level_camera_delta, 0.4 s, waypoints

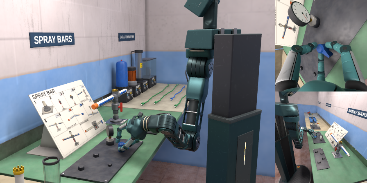R -74 463 1144, -59 73 34, 63 68 -37, 27, tips 0 -21 153, 20 11 153, -19 11 153. Base. Camera 504, 0 20 98, 100 1 0

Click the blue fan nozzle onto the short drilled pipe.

R500499499500500500481t500529483i467481476m534481475 B500500500
